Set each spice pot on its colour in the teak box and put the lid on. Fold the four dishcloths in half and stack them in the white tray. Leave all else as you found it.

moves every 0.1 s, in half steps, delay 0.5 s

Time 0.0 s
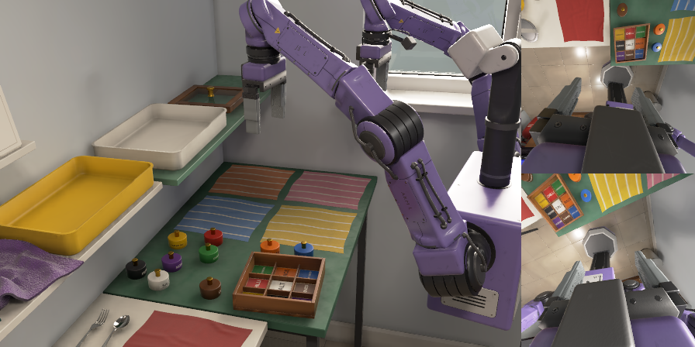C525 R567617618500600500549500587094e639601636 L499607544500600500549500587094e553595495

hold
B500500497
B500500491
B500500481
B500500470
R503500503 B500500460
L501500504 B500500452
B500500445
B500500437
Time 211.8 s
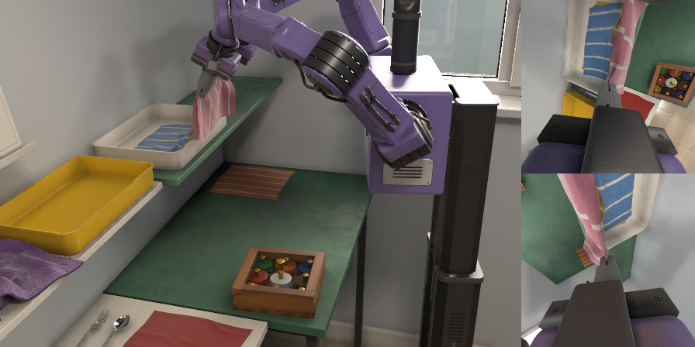C525 R472605633464582544415452521002e551551668 L462605592461585534585548480002e530567504

R397520533 L398522530
R406528530 L406528528
R418534526 L418532526
R428536524 L429536521
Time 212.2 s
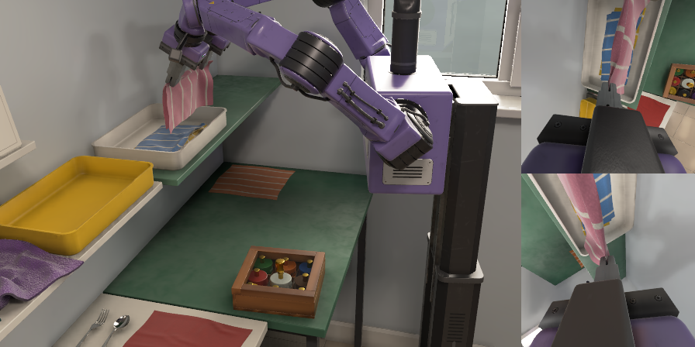C525 R455599638466582546417451526002e543555663 L442599597462584537583549474002e520569515

R439536520 L440536517
R449534517 L450534514
R458530513 L458530513
R466526512 L465526510
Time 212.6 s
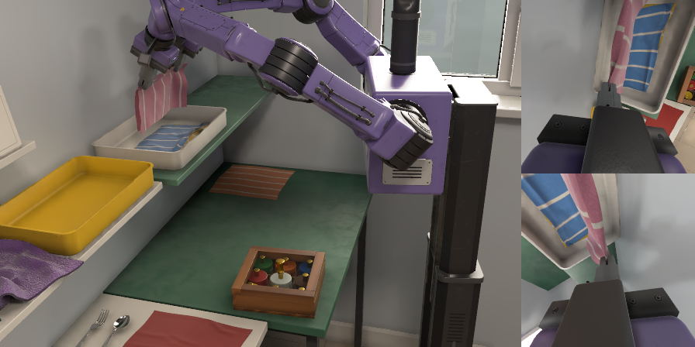C525 R438602643466582546417451526002e531565659 L425602602462584538583549474002e511574529

R474520510 L473520508
R481516507 L481514505
R489508504
hold
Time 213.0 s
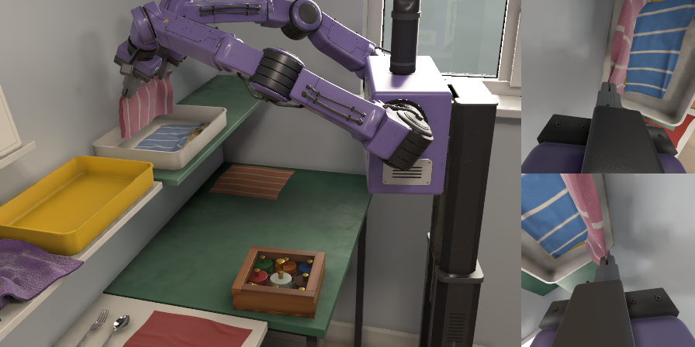C525 R427608647466582546417451526002e523574655 L415608606461584538583550475002e506580540

hold
hold
hold
hold
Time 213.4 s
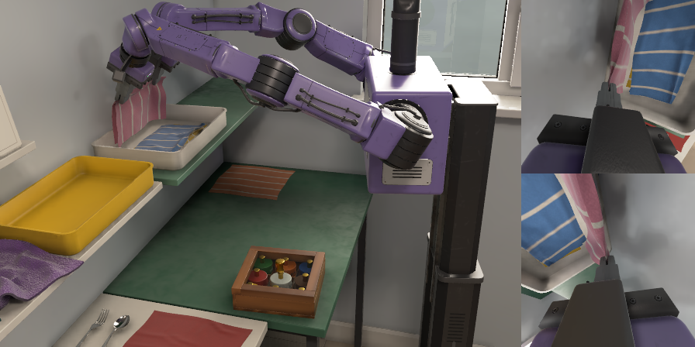C525 R423611648465582546417450525002e519581653 L410611607461584538583550475002e504585547

hold
L500500500
hold
hold
